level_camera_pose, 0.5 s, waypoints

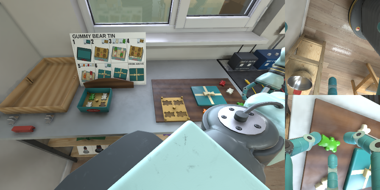R 558 464 346, -33 87 -38, -94 -25 24, 42, tips 0 -29 147, 25 14 147, -25 15 147. L -464 357 -177, 0 100 0, 58 0 82, 142, tips 0 82 147, 71 -41 147, -71 -41 147. Base. Head -37 50. Camera 525, 0 77 64, 100 0 0
R639616336467587462406475524042t500500500i500500500m500500500 L384589206500600500558500582142t500500500i500500500m500500500 B500500500 E500500

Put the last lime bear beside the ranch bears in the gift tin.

R637623337467587463406475524043
